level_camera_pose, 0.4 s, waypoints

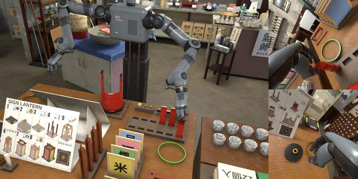R -519 730 1403, 0 100 0, -65 0 -76, 17, tips 17 30 123, 25 64 125, 6 63 125, -13 40 67. L 296 767 996, 32 94 -15, 27 6 96, 22, tips 17 -28 123, 25 -66 125, 6 -66 125, -13 -41 66. Base. Camera 938, 2 51 86, 100 -4 0
R370683601500600500435500424017t500500500i500500500m500500500r500500500 L574692499532594485527506596022t500500500i500500500m500500500r500500500 B500500500

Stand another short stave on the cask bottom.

R370682601500600500435500424017i500501500 L574696499532594485527506596022i500500499
